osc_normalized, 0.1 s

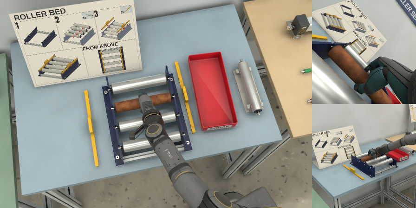R 630 135 59, 39 -11 -91, 88 -26 41, 19, tips 13 17 104, 13 61 105, 5 37 59. Camera 167 343 1284, 33 -19 -93, -48 -88 1

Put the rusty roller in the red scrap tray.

[0.000, 0.001, 0.027, 0.000, 0.000, 0.000, 0.88, 0.000, 0.000, 0.000, 0.000, 0.000, 0.000, 0.000, 0.000, 0.000]
